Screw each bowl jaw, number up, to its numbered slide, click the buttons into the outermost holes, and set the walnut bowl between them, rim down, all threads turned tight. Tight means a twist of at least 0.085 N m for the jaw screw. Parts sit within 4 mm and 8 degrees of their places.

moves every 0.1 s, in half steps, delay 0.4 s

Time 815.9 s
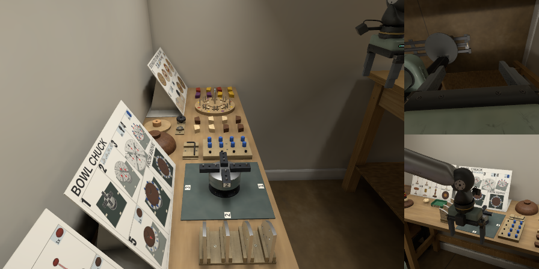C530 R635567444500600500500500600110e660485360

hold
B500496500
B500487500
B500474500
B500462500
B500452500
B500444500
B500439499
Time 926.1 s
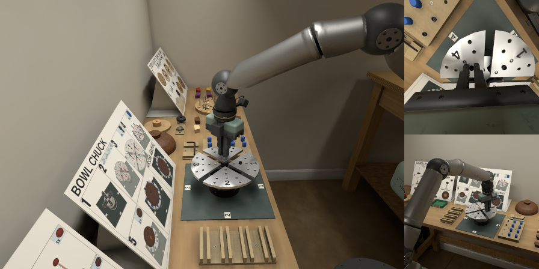C530 R514617418500600500568500427009e592521389

R500502500500552500510
R500502500502528498505
hold
R500500500500502500500
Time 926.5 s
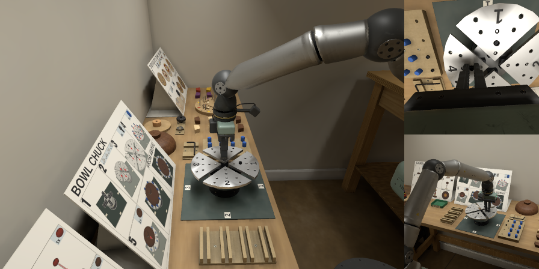C530 R514617417500600500495499400009e590523383

hold
hold
hold
hold
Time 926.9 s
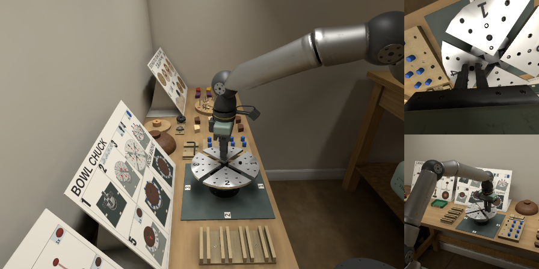C530 R514617418500600500477500403014e589524381

R500500500500452500500
R498500500500408500500
R500500500500398500500
R500500500500406500500
R500500500500436500500
R500500500500468500486
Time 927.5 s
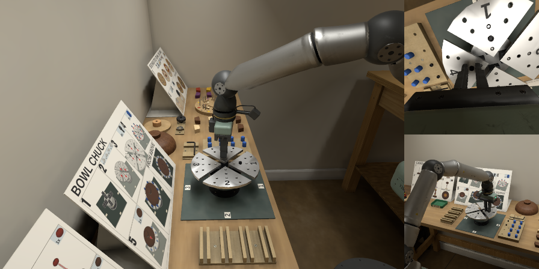C530 R514617417500600500492500400014e590524382

R500500498500486500500
R500500500
hold
hold
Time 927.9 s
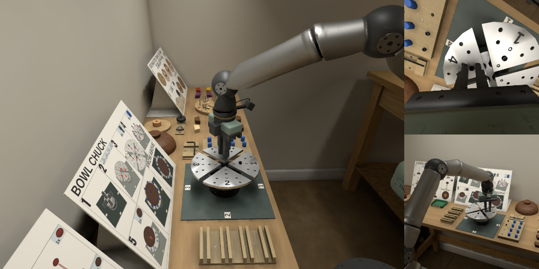C530 R514617418500600500555500416014e591522387

R500500500500542500500
R500500500500584500500
R500500500500596500500
R500500500500592500500
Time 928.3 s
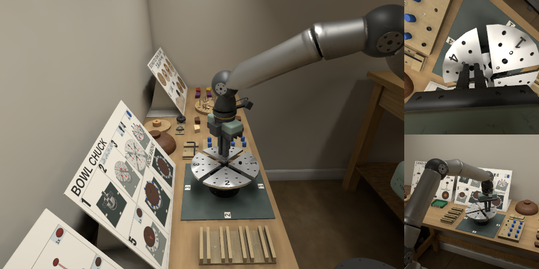C530 R514617417500600500560500420009e591522387

R500500500500568500500
R500500500500542500510
R500500500500520500505
hold
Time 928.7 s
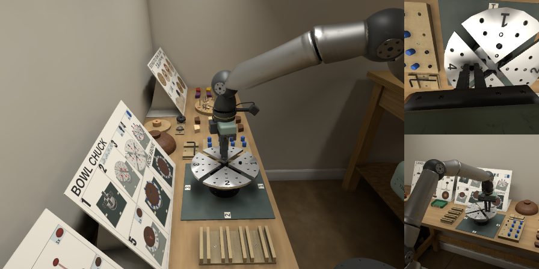C530 R514617417500600500505500400009e590523383

R500500500500502500500
hold
hold
hold
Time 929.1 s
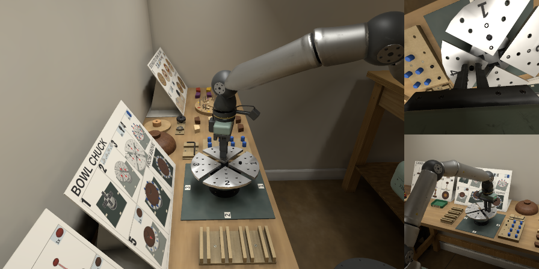C530 R514617417500600500478500403014e589525381

hold
R500492500
R500482502500492500500
R498464512500458500500
R498452522500420500500
R498464534500400500500
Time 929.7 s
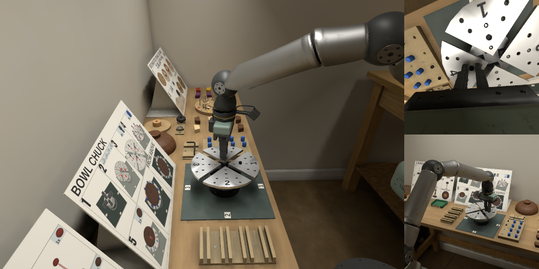C530 R514617417500600500477500403014e589525381

R497484542500392500508
R498502546500392500500
R500512549500392500500
R500520549500390500500
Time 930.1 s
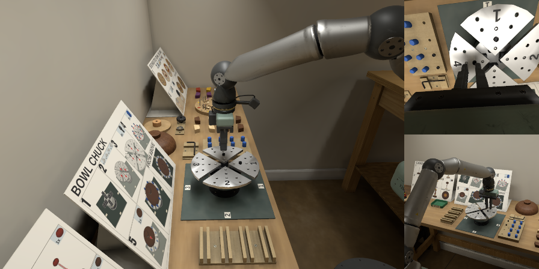C530 R514610420500600500509500400014e591522384

R500528549500390500500
R502532549500390500500
R502540547500390500500e502522561
R504548545498390500500e502526559
